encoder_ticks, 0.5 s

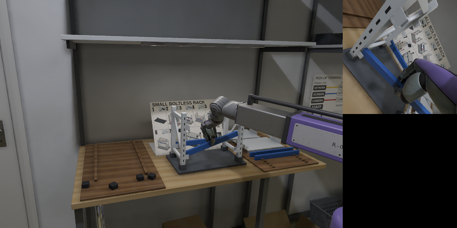R joints -34 93 161 -24 -63 14, 692 360 131, 7 -28 -96, 94 34 -3, 7, tips 15 37 121, 20 60 122, 5 57 123, -12 55 119, -28 57 107. Torso joints 693. Base. Camera -348 678 544, 96 -12 -25, -12 -99 1
1656,3112,161,1774,1333,2205,7,15,37,121,20,60,122,5,57,123,-12,55,119,-28,57,107,693,0,0,2048

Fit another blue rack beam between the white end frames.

1685,3093,150,1867,1388,2197,0,13,55,114,21,50,120,5,49,119,-12,51,117,-27,57,108,693,0,0,2048
